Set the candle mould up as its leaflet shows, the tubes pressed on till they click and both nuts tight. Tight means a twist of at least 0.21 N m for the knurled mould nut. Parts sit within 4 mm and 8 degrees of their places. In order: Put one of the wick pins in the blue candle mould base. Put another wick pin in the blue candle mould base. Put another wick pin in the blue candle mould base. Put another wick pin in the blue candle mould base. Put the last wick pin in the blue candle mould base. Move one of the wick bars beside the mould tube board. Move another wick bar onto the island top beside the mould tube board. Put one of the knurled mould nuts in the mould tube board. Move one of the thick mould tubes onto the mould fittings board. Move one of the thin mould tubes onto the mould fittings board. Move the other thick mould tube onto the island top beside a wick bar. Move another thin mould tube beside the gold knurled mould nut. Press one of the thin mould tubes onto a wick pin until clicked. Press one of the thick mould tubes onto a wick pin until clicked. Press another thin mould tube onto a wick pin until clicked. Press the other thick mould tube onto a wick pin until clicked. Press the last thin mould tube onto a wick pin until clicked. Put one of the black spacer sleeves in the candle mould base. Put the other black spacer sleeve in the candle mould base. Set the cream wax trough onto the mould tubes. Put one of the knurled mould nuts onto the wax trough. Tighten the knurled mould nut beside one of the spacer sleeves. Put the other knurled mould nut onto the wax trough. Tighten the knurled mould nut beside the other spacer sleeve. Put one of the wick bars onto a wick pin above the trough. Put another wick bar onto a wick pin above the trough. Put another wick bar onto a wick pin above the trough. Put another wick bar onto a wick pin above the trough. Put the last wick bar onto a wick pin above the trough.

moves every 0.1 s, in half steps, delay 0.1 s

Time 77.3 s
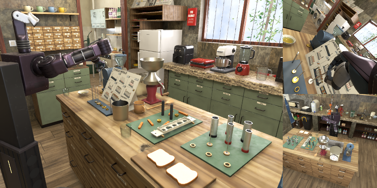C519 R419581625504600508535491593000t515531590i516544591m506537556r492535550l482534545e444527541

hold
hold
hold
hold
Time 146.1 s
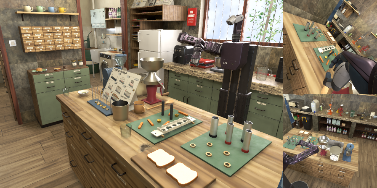C519 R610575637500600500453500411006t515526590i515553592m505536562r491533555l482533550e597525721

B502529500
B502525500
B502520500
B501516500
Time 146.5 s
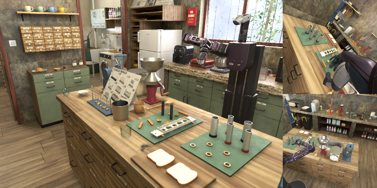C519 R618575627499600500453500411006t515526590i515553592m505536562r491533555l482533550e604525711

B501511500
B500507500
hold
hold
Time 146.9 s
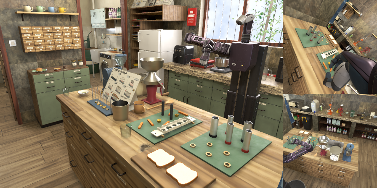C519 R621575622499600500453500411006t515526590i515553592m505536562r491533555l482533550e608525707

hold
hold
hold
hold
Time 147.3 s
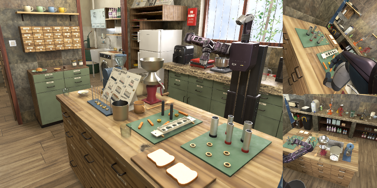C519 R621575623500600500453500411006t515526590i515553592m505536562r491533555l482533550e608525707

B504505501
B512512503
B521521505
B528529506
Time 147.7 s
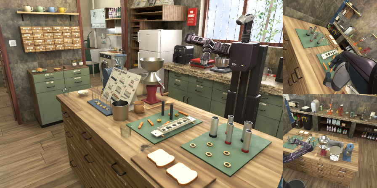C519 R622574621499600499454499411006t515526590i515553592m505536562r491533555l482533550e608525703

B534536508
B540542509
B543546510
B545548511
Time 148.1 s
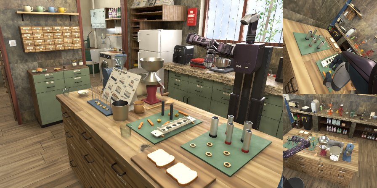C519 R622574597499600500456500410006t515526590i515553592m505536562r491533555l482533550e606525680

B545547511
B544546510
B540543510
B536538509
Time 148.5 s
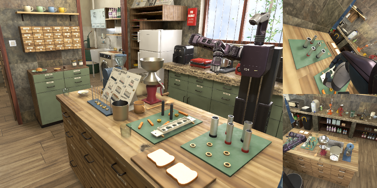C519 R624575565500600500459500409006t515526590i515553592m505536562r491533555l482533550e605525649

B530531507
B523523505
B515516504
B507507502
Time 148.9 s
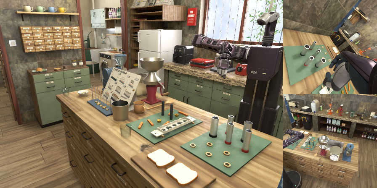C519 R626575544500600500461500408006t515526590i515553592m505536562r491533555l482533550e605525628

hold
hold
hold
hold
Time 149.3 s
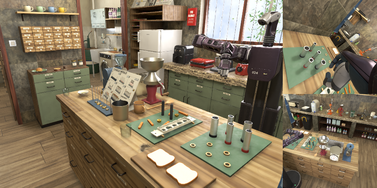C519 R626574542500600500461500408006t515526590i515553592m505536562r491533555l482533550e605525625

hold
hold
hold
hold
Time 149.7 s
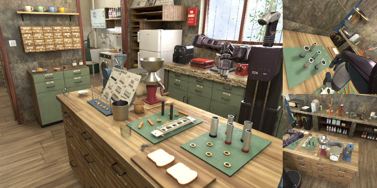C519 R626575542499600500461500408006t515526590i515553592m505536562r491533555l482533550e605525624

Rt500500501i500501501m500500501
Rt500495506i499507508m500501508
Rt500482513i499519513m499507525
Rt499471512i501530510m499529539
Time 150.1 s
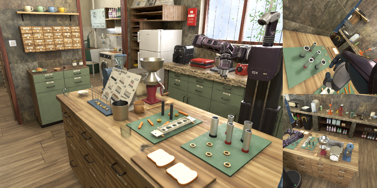C519 R626575542500600500461500408008t515525592i514555595m505536564r491533555l482533550e605525624

Rt500471506i505525504m500546533
Rt498481501i503515500m501544518
Rt499490499i504506499m501526503
Rm501512499
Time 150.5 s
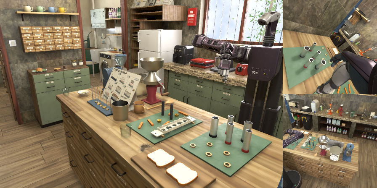C519 R626575542500600500461500408076t514493604i517586605m505577606r491533555l482533550e605525624

hold
Ri501501500m500503500
R493508504500506500500t500510501i501486501m500487500
R473526516500520500500t500512501
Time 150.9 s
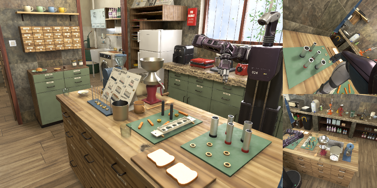C519 R626575542500600500461500408080t513489603i520589604m505589605r491533555l482533550e605525624

R449550533500534500500t500514501i500488500m500488500
R429570547500548500500t499512500i500490499m500488500
R415580553500556500500t500512500i500488500m500488500
R411584554500560500500t500512500i500488500m500488500
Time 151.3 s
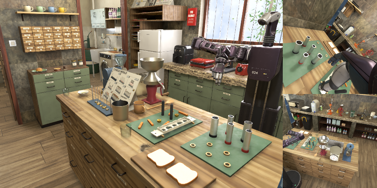C519 R617583547500600500443500418056t513505605i520573605m505574605r491533555l482533550e605531630

R411586554501562502500t500511500i500488500m500488500e501542531
R408588556501562502500t500510500i500495500m500495500e502538525
R408586556501562502500t500503500i500495500m500495500e501534515
R408588558500562500500t500504500m500497500e500532508
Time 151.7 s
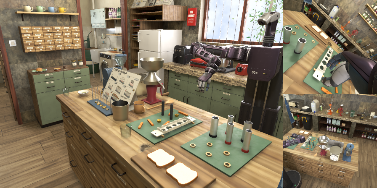C519 R599599558500600500416500446028t513518605i520558605m505559605r491533555l482533550e605540636

R408586558500562502500t500502499m500498500
R408588558500562502500t500506498i499497499m500497499r500501498l501501498
R408586556501562502500t500502500i500499500m500499500r500501500l501500500
R406586555502562500500t500505499i500498499m500498499r500501499l500500499
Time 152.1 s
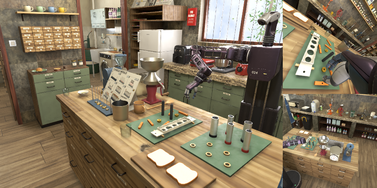C519 R581617570500600500401500485021t513522604i520555605m505556605r491533555l482533549e604546636

R409584554500562500500r500500498l500500498
R411582555500560502500t500498501i500502501m500501501r500500501l500500501e489532452
R423572547500552502500
R440554535500540502500i500502501m500501501
